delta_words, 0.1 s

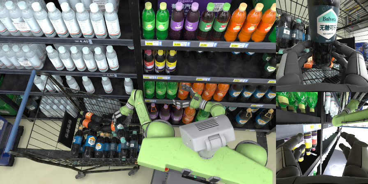R 186 1361 694, -84 14 52, -52 5 -86, 101, tips 18 -58 146, 18 59 146, -18 59 147, -18 -59 147. L -219 1595 596, -54 67 -52, -79 -61 4, 55, tips 19 36 146, 18 -35 146, -18 -35 146, -18 36 146. Base. Camera 2432, -5 88 47, 100 5 0

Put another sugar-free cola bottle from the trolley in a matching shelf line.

R right 0 open 1t500500500i500500500m500500500r500500500 L right 18 up 15 away 11 tipnear 9 cw 12 tipleft 1 close 15t500465488i500550476m500550476r500449478 B500500500
